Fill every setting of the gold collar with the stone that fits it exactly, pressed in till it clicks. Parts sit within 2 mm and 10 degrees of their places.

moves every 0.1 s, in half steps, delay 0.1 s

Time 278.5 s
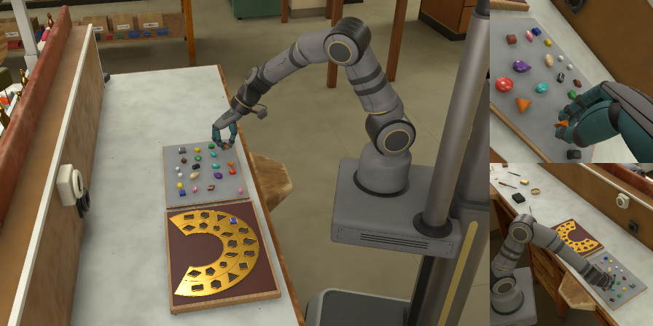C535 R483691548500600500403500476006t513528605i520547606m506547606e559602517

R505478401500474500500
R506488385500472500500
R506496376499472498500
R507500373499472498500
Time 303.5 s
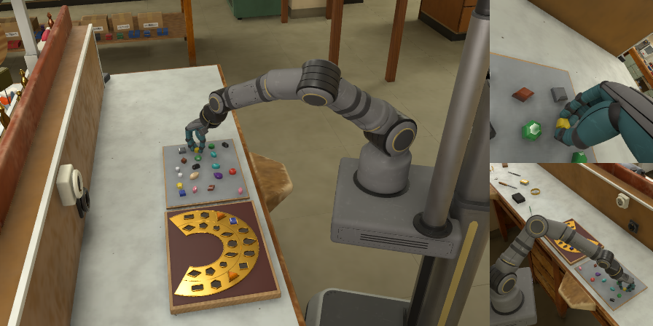C535 R461699557500600500422500563011t513527605i521550606m505550606e540620499

Rt500504499i499497499m500498499
Rt500507497i498497498m500498498
hold
Rt501507498
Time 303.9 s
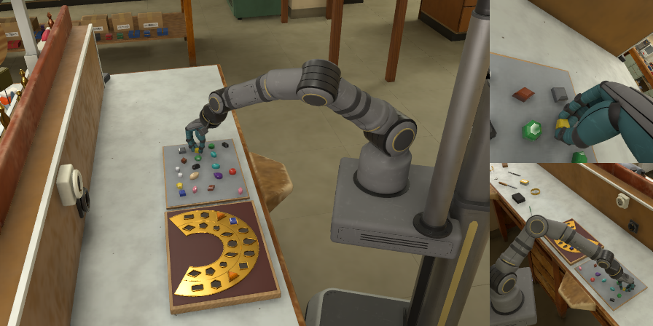C535 R461699557500600500422500563010t513527605i520549606m505549605e540620499

hold
hold
R501482502e502500490
R502464499
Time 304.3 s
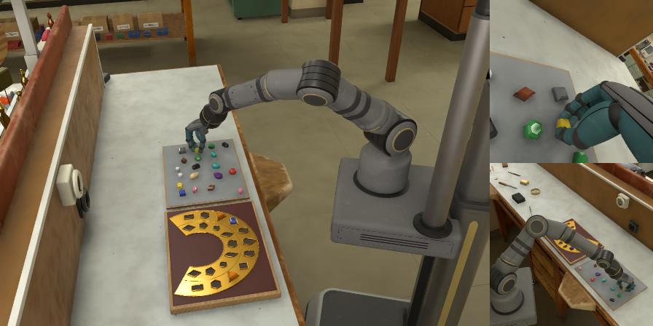C535 R461699557500600500422500563010t513527604i520549605m505550605e540620499

R501454488500498500500
R504460471500496500500
R507466448500494500500
R509470425500494500500
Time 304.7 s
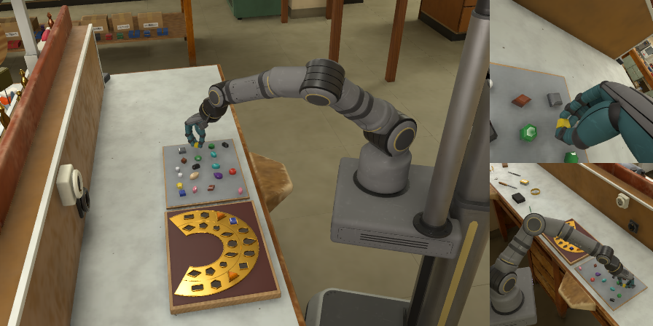C535 R462692554500600500421500562010t513527604i520550605m505550605e544617495

R511478405500494500500
R514490388500492500500
R515498381499492498500
R515500376499492498500
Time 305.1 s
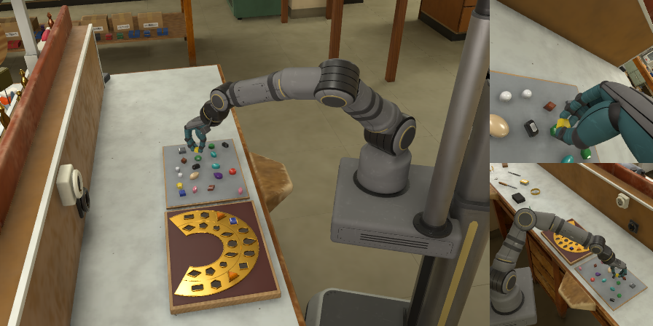C535 R464689536500600500419499558010t513527604i520550605m505550605e552615485

R515500376499492498500
R516500378500492500500e547516436
R516500378500492500500
R516500378500492500500
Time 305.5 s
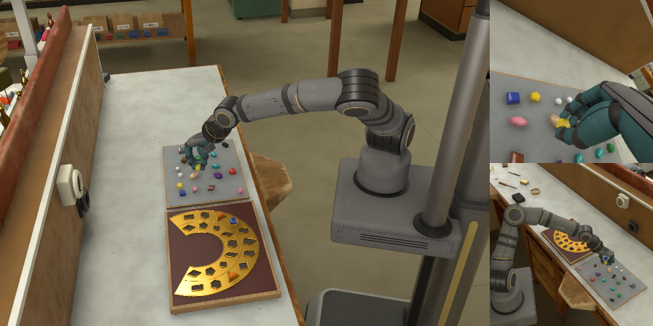C535 R466689514500600500416500554010t513527604i520550605m505550605e560617474

R516500378499492498500
R514500379499492498500
R514502379500492500500
R515506381500490500500
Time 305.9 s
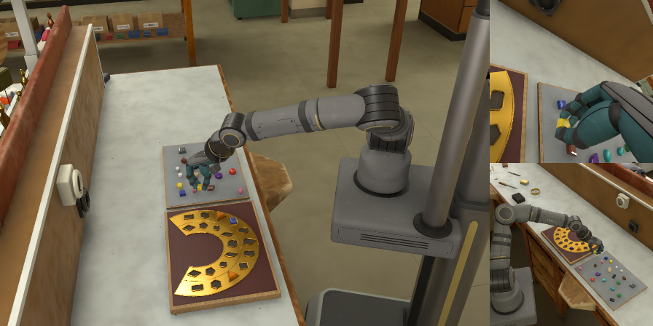C535 R469689495500600500414500551010t513527604i520550605m505550605e566620468

R513510390500490500500
R512510406497492499500e522528472
R508512432497494499500
R507512453498494501500
